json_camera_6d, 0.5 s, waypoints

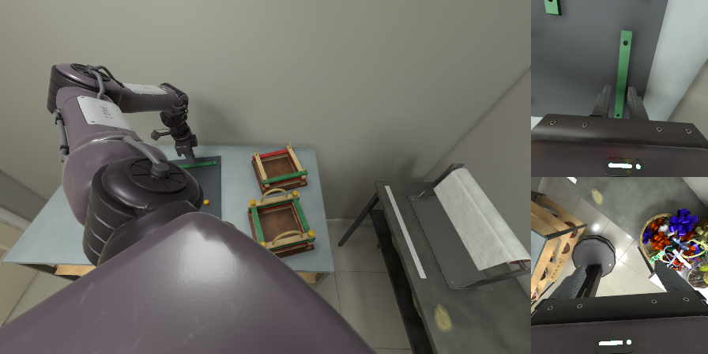R 471 274 142, 0 62 79, 64 60 -47, 110. L -305 -75 868, 1 62 79, -15 -78 61, 26. Base. Head 50 52. Camera 696, 0 -61 -79
{"right": {"position": [0.471, 0.274, 0.142], "rotation": [0.767, -0.505, 0.396, 0.642, 0.605, -0.471], "gripper": 0.110}, "left": {"position": [-0.305, -0.075, 0.868], "rotation": [-0.989, 0.125, -0.086, -0.151, -0.777, 0.611], "gripper": 0.026}, "base": [0.000, 0.000, 0.000], "head": [0.874, 0.906]}

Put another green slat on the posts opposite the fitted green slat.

{"right": {"position": [0.472, 0.275, 0.142], "rotation": [0.767, -0.504, 0.397, 0.642, 0.605, -0.471], "gripper": 0.110}, "left": {"position": [-0.311, -0.073, 0.873], "rotation": [-0.989, 0.122, -0.087, -0.150, -0.778, 0.610], "gripper": 0.025}, "base": [0.000, 0.000, 0.000], "head": [0.872, 0.906]}
